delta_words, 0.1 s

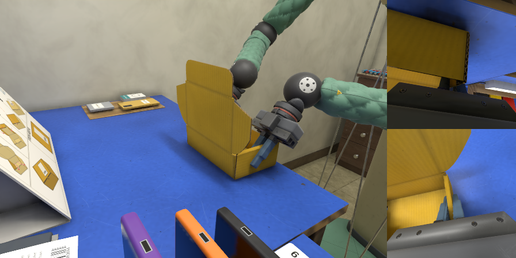R 37 306 699, -57 74 -36, -52 1 85, 8. L 151 306 523, -56 74 -36, 53 -1 -85, 8. Base. Camera 1145, 1 40 92, 100 -3 0

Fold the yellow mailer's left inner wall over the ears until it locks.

R down 1 tipaway 0 close 8 L left 6 down 6 near 3 cw 1 close 1 B500500500
